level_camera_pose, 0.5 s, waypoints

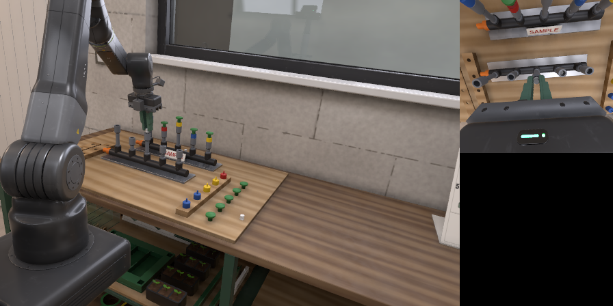R -266 337 1131, 7 99 15, 91 0 -41, 12. Base. Camera 508, 3 34 94, 100 -10 0
R434584533507599515591500459012 B500500500

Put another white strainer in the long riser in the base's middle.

R434586533507599515591500459022
